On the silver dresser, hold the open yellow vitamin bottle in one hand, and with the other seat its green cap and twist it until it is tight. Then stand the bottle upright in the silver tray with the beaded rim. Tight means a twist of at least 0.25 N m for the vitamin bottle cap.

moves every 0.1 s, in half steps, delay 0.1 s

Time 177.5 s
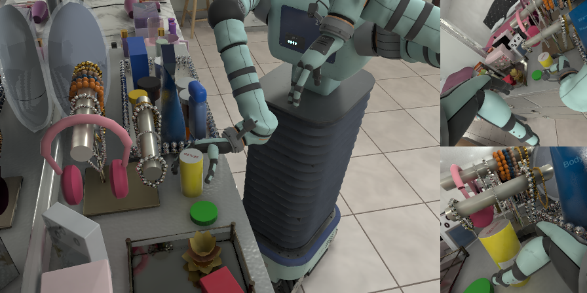C539 R487648412464537415408500539065t513500604i518578605m504578605e505587491 L545601424500600500564500577081t513510603i518411604m503411605e628576418

Rt500505500i500496500m500495500
Rt500505500i500496500m500495500
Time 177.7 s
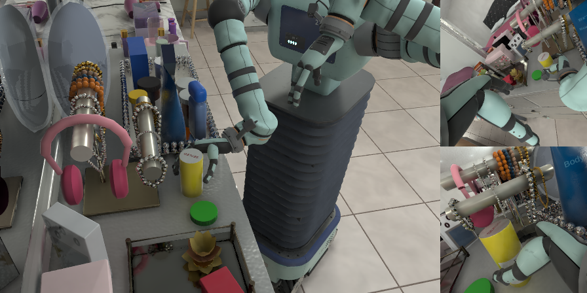C539 R486648411464537415408500539060t513503605i518575605m504576605e505587491 L545601424500600500564500577081t513510603i518411604m503411605e628576418

Rt500505500i500496500m500495500
Rt500505500i500495500m500495500
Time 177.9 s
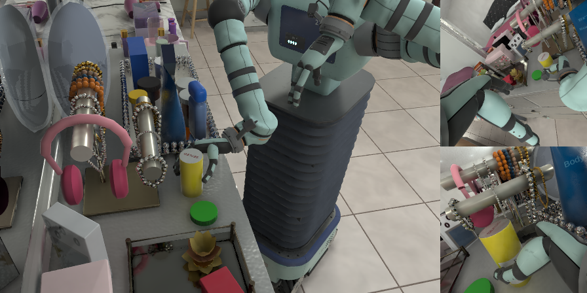C539 R487648411464537415408500539054t513506605i518572605m504572605e505587491 L545601424500600500564500577081t513510603i518411604m503411605e628576418

Rt500504500i500495500m500495500
Rt500504500i500495500m500495500
Rt500499500i500495500m500500499
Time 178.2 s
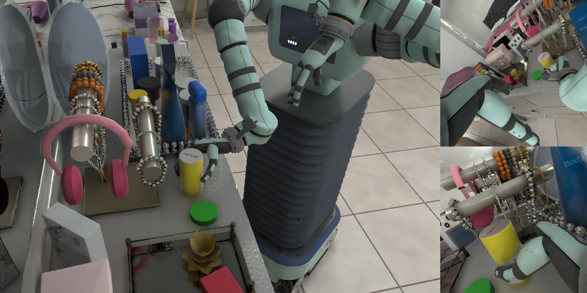C539 R486648411464537415408500539048t513508605i517568605m504569605e505587491 L545601424500600500564500577081t513510603i518411604m503411605e628576418

Rt500505500i500497500m500498500
Rt501520497i500490498m500494498
Rt502534492i500481496m500489498
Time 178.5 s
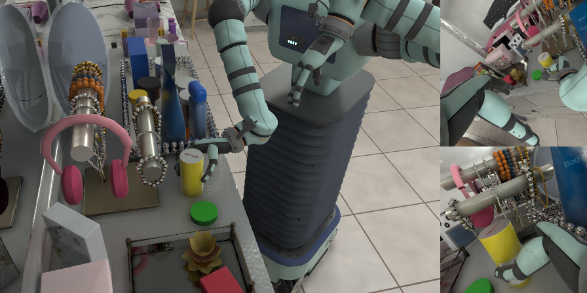C539 R486648411464537415408500539047t513508605i518567606m504568605e505587491 L545601424500600500564500577081t513510603i518411604m503411605e628576418

Rt503537489i499478494m500487497
Rt503537489i499476494m500485497
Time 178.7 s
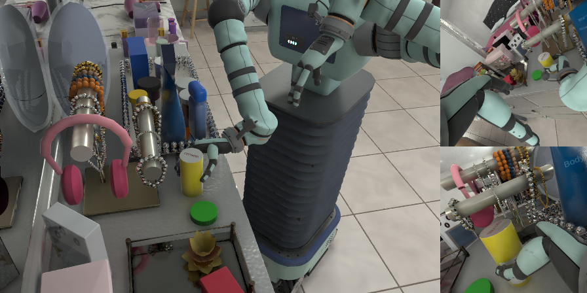C539 R486648411464537415408500539044t513511604i518566605m503568605e505587491 L545601424500600500564500577081t513510603i518411604m503411605e628576418

hold
hold
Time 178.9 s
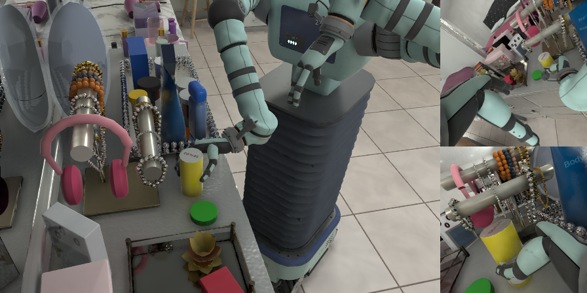C539 R486648411464537415408500539043t513511604i517566605m503567605e505587491 L545601424500600500564500577081t513510603i518411604m503411605e628576418

Rt503537488
hold
R500492504 L496500500t500496501i500504501m500505500
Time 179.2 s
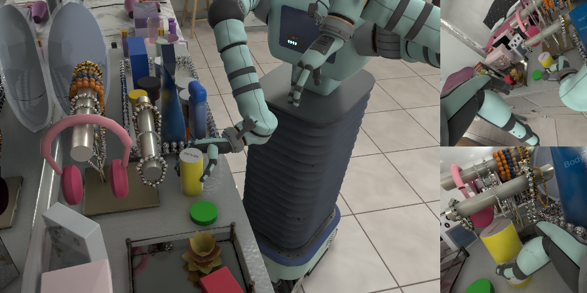C539 R486648411464537415408500539043t513511604i517566605m503568605e505587491 L545601424500600500564500577081t513510603i518411604m503411605e628576418

R500478504 L487508490500498500500t500491503i500506502m500503501
R505464507 L478516478500494500500t500499500i500503501m500501500
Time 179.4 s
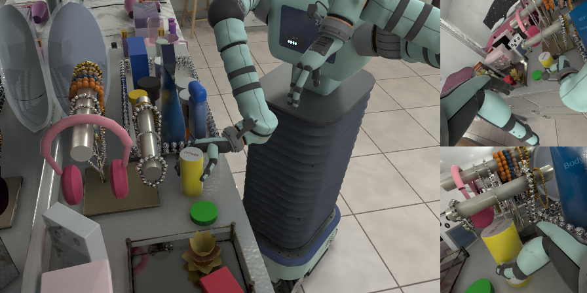C539 R486647412464537415408500539043t513512604i517566605m503568605e505587491 L544601424500600500564500577081t513508604i518413605m503413605e628576417

R513454517500496500500 L470528464500492500500t500499500m500502500
R526456531500492500500 L459538454500490500500
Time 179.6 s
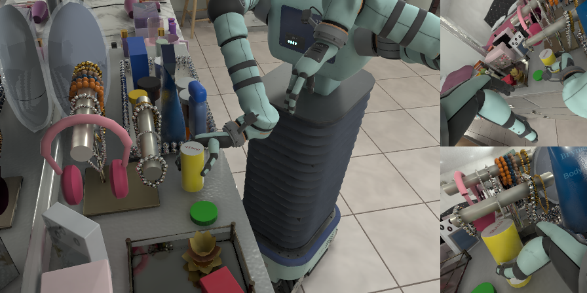C539 R487643412464537414408500539043t513512604i517566605m503568605e505583492 L541604420500600501562499579079t513506604i518415606m503413606e626578417

R541466546500490500500 L451544445497488501500
R551474556500488500500 L445550439497486501500
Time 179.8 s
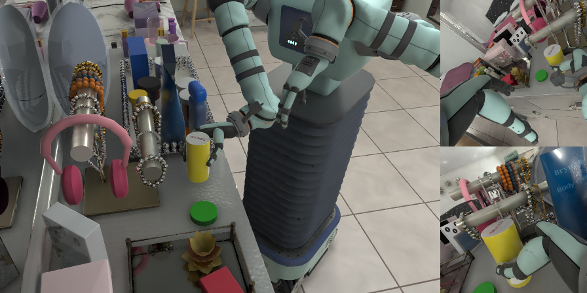C539 R491639416467537413406500535043t513512604i517566605m503568605e505577493 L537609414500600501558499581079t513506604i518415606m503415605e622581416

R554476558500488500500 L443552438499486502500
R554478558500488500500 L440554443497486501500
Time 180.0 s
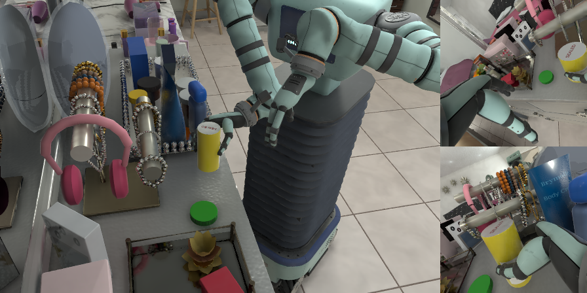C539 R497637422472537412405500530043t513512604i517566605m503568605e505571495 L530615407500600501554499584078t513506604i518415606m503415605e617585414

R554478558500488500500e507468511 L436558450497486501500
R551478556500488500500e503474511 L430560461497488501500
